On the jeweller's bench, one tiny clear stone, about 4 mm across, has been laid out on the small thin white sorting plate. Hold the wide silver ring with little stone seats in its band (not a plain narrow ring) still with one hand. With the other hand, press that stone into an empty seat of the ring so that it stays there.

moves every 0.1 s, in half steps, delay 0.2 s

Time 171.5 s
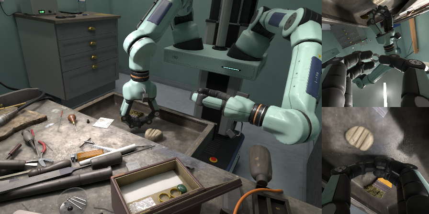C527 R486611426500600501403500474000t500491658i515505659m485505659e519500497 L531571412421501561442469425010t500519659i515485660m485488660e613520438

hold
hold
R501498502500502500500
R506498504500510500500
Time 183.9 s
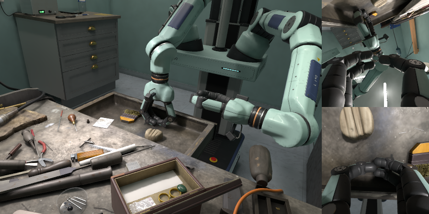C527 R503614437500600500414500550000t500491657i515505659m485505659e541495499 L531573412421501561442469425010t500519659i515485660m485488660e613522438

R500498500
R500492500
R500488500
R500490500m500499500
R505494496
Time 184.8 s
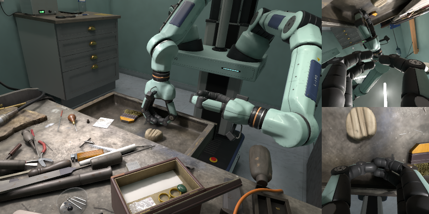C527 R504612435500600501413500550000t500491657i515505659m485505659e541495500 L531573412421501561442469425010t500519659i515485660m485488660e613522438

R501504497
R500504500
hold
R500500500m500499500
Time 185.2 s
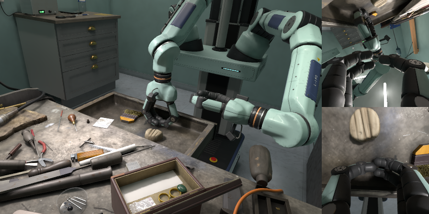C527 R505613434500600501413500550000t500491658i515505659m485506659e542496499 L531573412421501561442469425010t500519659i515485660m485488660e613522438

hold
Lm500503498
Rt500500499
hold
hold
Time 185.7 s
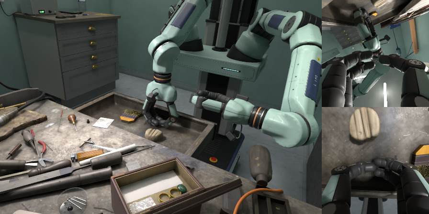C527 R505613434501600500413500550000t500491658i515505659m485505660e541496499 L531573412421501561442469425010t500520659i515485660m485488660e613522438

hold
R500504500e501504502 L501504502e500506500
R500510500t500502499m500499499e501510502 L501510502
R500512500e501512502 L498512501
R500506500e503506501
Rt500501500 L500502500
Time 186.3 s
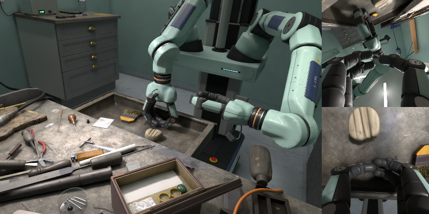C527 R505615434500600500413500550000t500491657i515505659m485505659e541497499 L531575412421501561442469425010t500520659i515485660m485488660e613524438

R500504500500500500500
hold
hold
hold
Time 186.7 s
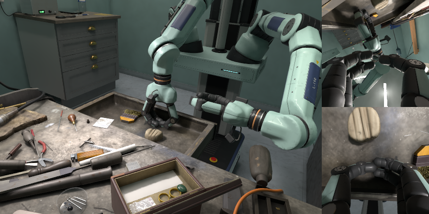C527 R505615434500600500413500550000t500491657i515505659m485505659e542498499 L531575412421501561442469425010t500520659i515485660m485488660e613524438

R500506500
L500502500
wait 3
R500504500 L498498501
R500496500e500494500 L498490501e500492500
R500490500e500488500 L500482500e500486500
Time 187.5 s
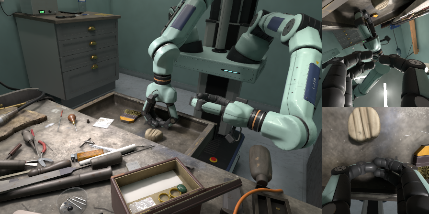C527 R505615434500600500413500550000t500491657i515505659m485505659e542498499 L531575412421501561442469425010t500520659i515485660m485488660e613524438

R500488500e500488500 L500484500
hold
L500502500
hold
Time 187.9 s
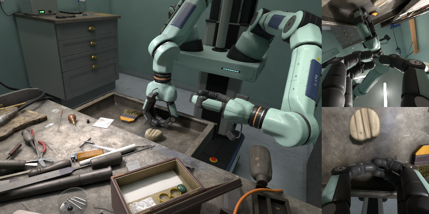C527 R505613434500600500413500550000t500491657i515505659m485505659e542496499 L531573412421501561442469425010t500520659i515485660m485488660e613521438

hold
hold
R501494502t500499500m500500501
R500488504t500499500
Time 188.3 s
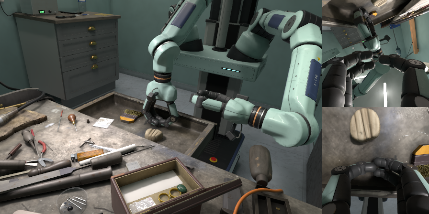C527 R505613434500600500414500550000t500491657i515505659m485505659e542496499 L531573412421501561442469425010t500520659i515485660m485488660e613522438

R499484509t500500501
R498484511t500501500
R497484516t500502499m500499499
R496486517t500500499m500500499
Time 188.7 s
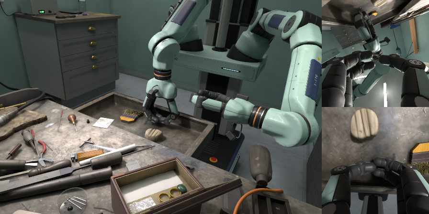C527 R504610436500600500414500550000t500491658i515505659m485505660e542493501 L531573412421501561442469425010t500520659i515485660m485488660e613522438

R497490514
R497494510
R500496504
Rt500502500m500499500
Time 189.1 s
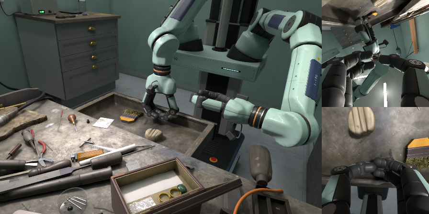C527 R504608439500600500413500550000t500490657i515505659m485505659e542489502 L531573412421501561442469425010t500520659i515485660m485488660e613522438

hold
hold
R500504496t500499500m500500501
R503508490t500499500m500501500
R503512486m500500499
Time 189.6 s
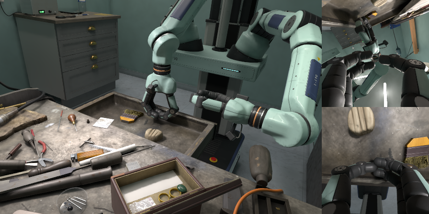C527 R504608438500600500413500550000t500491658i515505659m485505660e543490502 L531573412421501561442469425010t500520659i515485660m485488660e613522438

R504514483t500501499m500499499
R504516483t500502499
R503516486
R503514490t500501500m500500501
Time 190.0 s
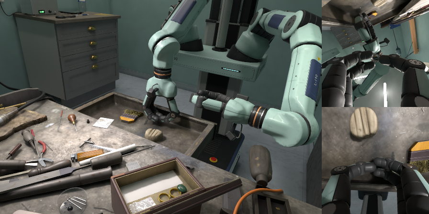C527 R505611435500600500414500550000t500491657i515505659m485505659e542494500 L531573412421501561442469425010t500520659i515485660m485488660e613522438

R500512496t500500501
R500506500
hold
Rt500500499i500500501m500500499
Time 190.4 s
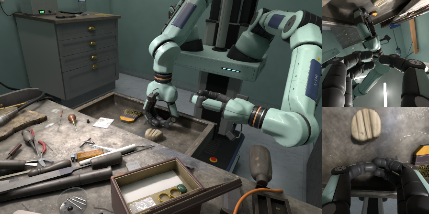C527 R505613434500600500414500550000t500491658i515505659m485505660e542496499 L531573412421501561442469425010t500520659i515485660m485488660e613522438

R500500500
hold
Rt500502499i500499499m500499499
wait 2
R500502500t500500501i500501500m500500501 L500502500
R500508500t500499500i500501500e502510499 L500508500e500510500
R500514500i500500499e502514499 L500514500e500516500
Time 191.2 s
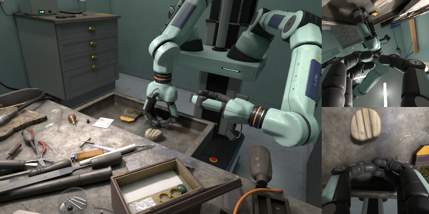C527 R505614434500600500413500550000t500491658i515505659m485506660e542496499 L531573412421501561442469425010t500520659i515485660m485488660e613522438

R500510500t500501499m500499499e500510500 L500510500
Ri500499501e500506500
Ri500499501m500499500
hold
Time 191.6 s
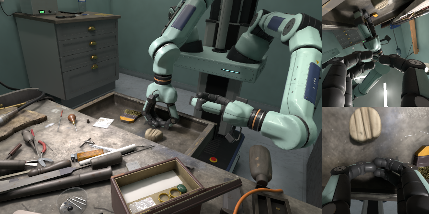C527 R505614434500600500413500550000t500491657i515505658m485505659e542498499 L531575412421501561442469425010t500520659i515485660m485488660e613524438

hold
hold
R501500502 L500496500
R501492502e499490498 L500488500e498488501
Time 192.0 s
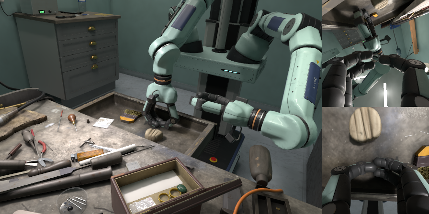C527 R505615434500600500413500550000t500491657i515505659m485505659e542498499 L531575412421501561442469425010t500520659i515485660m485488660e613524438

R500488500e499486498 L498482501e498484501
R500490500
hold
R500500500
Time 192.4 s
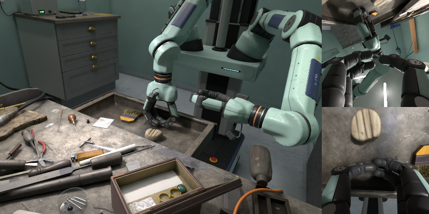C527 R505613434500600500413500550000t500491657i515505659m485505659e542496499 L531573412421501561442469425010t500520659i515485660m485488660e613521438

hold
hold
hold
R500494500t500500501i500501500m500501500
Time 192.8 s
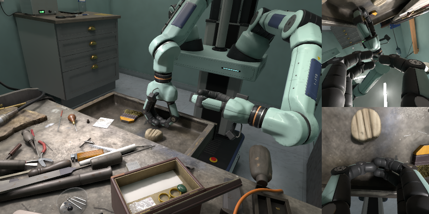C527 R505613434500600500413500550000t500491657i515505659m485505659e542496499 L531573412421501561442469425010t500520659i515485660m485488660e613521438

R499488503t500500501m500501500
R498484507t500501500m500501500
R498484511t500501499i500499500m500499500
R499486513m500498499
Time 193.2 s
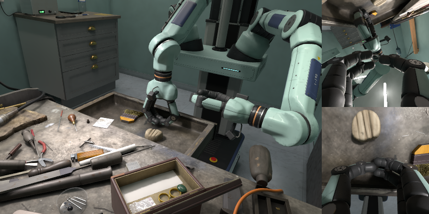C527 R505611435500600500414500550000t500491658i515506659m485506659e542494500 L531573412421501561442469425010t500520659i515485660m485488660e613521438

R497486514t500501499
R498488511t500499500m500499500
R496492508t500499500
R500496504t500501500
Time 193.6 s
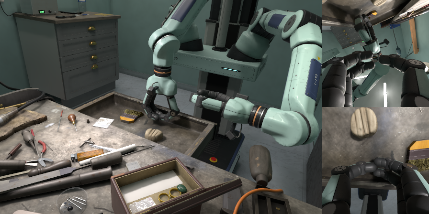C527 R504608437500600500414500550000t500491658i515505659m485505659e542490501 L531573412421501561442469425010t500520659i515485660m485488660e613521438

Rt500501500
R500500500t500502499i500499499m500499499
Rt500500499i500501500m500501500
Rt500500499
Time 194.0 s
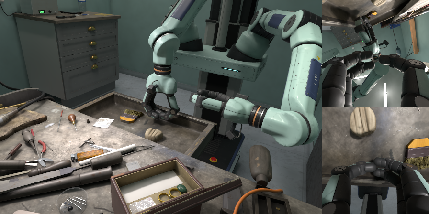C527 R504607438500600500413500550000t500491658i515505659m485505660e543490502 L531573412421501561442469425010t500520659i515485660m485488660e613521438

Ri500501500m500501500
Ri500499500m500499500
Rt500502499m500498499
hold
